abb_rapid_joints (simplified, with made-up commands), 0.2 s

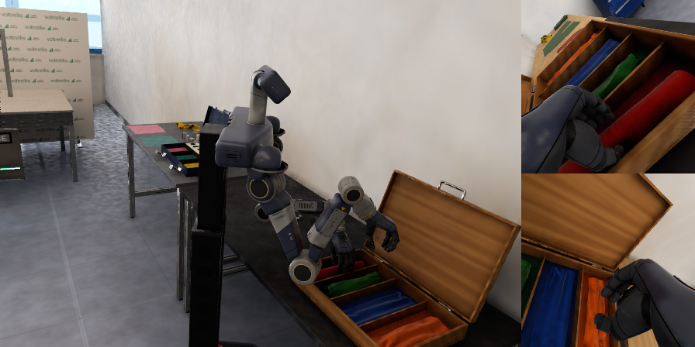R joints 23 37 -7 120 24 -115 -8, 460 -252 1143, 9 0 -100, 98 18 9, 24, tips 15 27 124, 21 66 125, 4 66 125, -13 67 122, -28 69 109. L joints 14 8 -36 97 36 -75 -49, 394 -16 898, 2 -9 -100, -32 94 -9, 38, tips 15 -19 125, 21 -72 127, 4 -73 125, -12 -73 122, -27 -76 110. Torso joints 687. Base. Camera 69 -1441 1799, 0 94 -35, 100 4 8
T_ROB_R: MoveAbsJ [23.5,37.3,-7.3,120.2,23.5,-115.4,-8.1], v10, fine, tool0;
T_ROB_R: g_MoveTo 23.9;
T_ROB_R: Set_thumb [15.3,27.3,124.4];
T_ROB_R: Set_index [21.2,66.4,125.0];
T_ROB_R: Set_middle [3.9,66.0,124.9];
T_ROB_R: Set_ring [-12.7,66.9,121.7];
T_ROB_R: Set_little [-27.7,68.7,109.5];
T_ROB_L: MoveAbsJ [13.9,8.0,-36.0,96.7,36.5,-74.9,-48.7], v10, fine, tool0;
T_ROB_L: g_MoveTo 38.1;
T_ROB_L: Set_thumb [15.0,-19.4,124.8];
T_ROB_L: Set_index [21.3,-72.4,126.9];
T_ROB_L: Set_middle [3.9,-72.7,125.4];
T_ROB_L: Set_ring [-12.3,-73.5,121.7];
T_ROB_L: Set_little [-27.2,-75.6,109.5];
Set_torso [686.6];
Set_base [0.0,0.0,0.0];

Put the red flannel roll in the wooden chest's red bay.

T_ROB_R: Set_thumb [15.4,27.5,124.1];
T_ROB_R: Set_index [21.2,66.5,125.0];
T_ROB_R: Set_middle [3.9,66.3,124.9];
T_ROB_R: Set_ring [-12.7,67.4,121.7];
T_ROB_R: Set_little [-27.8,68.5,109.4];
T_ROB_L: MoveAbsJ [14.0,8.1,-35.8,97.8,36.5,-76.0,-48.1], v40, fine, tool0;
T_ROB_L: g_MoveTo 43.2;
T_ROB_L: Set_thumb [14.0,-17.4,124.8];
T_ROB_L: Set_index [20.9,-76.3,125.3];
T_ROB_L: Set_middle [3.9,-76.0,125.0];
T_ROB_L: Set_ring [-12.3,-76.8,121.6];
T_ROB_L: Set_little [-27.9,-78.7,109.3];
